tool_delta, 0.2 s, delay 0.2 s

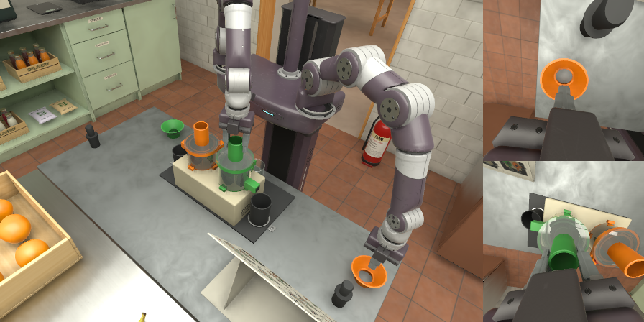R 10 622 735, 0 100 1, -96 0 27, 50. L 427 819 453, 0 100 0, -78 0 63, 0. Base. Camera 903, 3 68 73, 100 -4 0

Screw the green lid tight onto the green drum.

R501501510500500500490 L500500500 B500500500
